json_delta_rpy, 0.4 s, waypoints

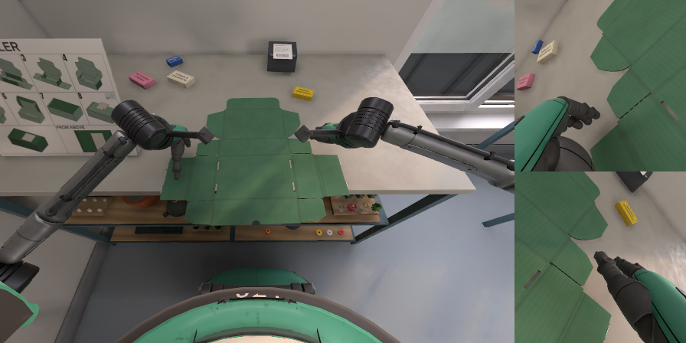R 452 -195 835, -11 -13 -98, 99 -1 -11, 31, tips 61 100 76, 26 143 98, 5 150 105, -17 139 103, -39 118 91. L 451 208 832, -11 15 -98, -99 -2 11, 96, tips 15 12 123, 21 -105 124, 4 -106 126, -13 -107 122, -28 -104 102. Base. Head 0 50. Camera 135 0 1267, 53 0 -85, 0 -100 0

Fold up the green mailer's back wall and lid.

{"right": {"position": {"x": -0.1, "y": -0.1, "z": -0.2}, "grip": 0.29, "thumb": {"thumb_x": -5.5, "thumb_y": 3.3, "thumb_z": -0.2}, "index": {"index_x": -0.2, "index_y": -0.7, "index_z": -0.3}, "middle": {"middle_x": -0.7, "middle_y": 2.8, "middle_z": -3.0}, "ring": {"ring_x": -0.6, "ring_y": 4.9, "ring_z": -5.9}, "little": {"little_x": -1.3, "little_y": 4.5, "little_z": -5.6}}, "left": {"position": {"x": 0.0, "y": 0.0, "z": -0.1}, "grip": 0.91, "thumb": {"thumb_x": 45.4, "thumb_y": -39.3, "thumb_z": -4.4}, "index": {"index_x": 2.0, "index_y": -18.2, "index_z": -9.6}, "middle": {"middle_x": 0.0, "middle_y": -13.5, "middle_z": -3.0}, "ring": {"ring_x": -0.5, "ring_y": -7.5, "ring_z": -2.5}, "little": {"little_x": -1.0, "little_y": -2.0, "little_z": -1.5}}, "base": {"forward": -0.1, "left": 0.0, "turn_left": 0.0}}
